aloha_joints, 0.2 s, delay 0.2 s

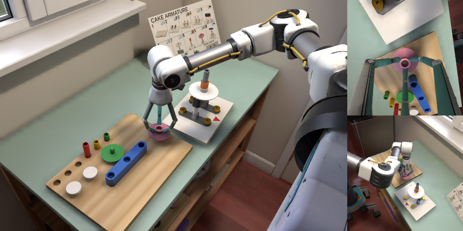R joints 77 60 -100 111 75 -72 -74, 516 -314 70, 0 0 -100, -61 79 0, 28, tips 0 -21 198, 17 10 199, -18 10 199. Torso joints 427. Base. Camera 86 277 830, 39 -62 -69, -81 -58 7
[1.340, 1.052, -1.745, 1.931, 1.309, -1.262, -1.296, 0.16, 0.000, -0.021, 0.198, 0.017, 0.010, 0.199, -0.018, 0.010, 0.199, 0.427, 0.000, 0.000, 0.000]

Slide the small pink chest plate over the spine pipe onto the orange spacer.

[1.518, 1.197, -1.687, 2.004, 1.471, -1.421, -1.426, 0.08, 0.000, -0.012, 0.196, 0.005, 0.003, 0.194, -0.005, 0.003, 0.194, 0.427, 0.000, 0.000, 0.000]
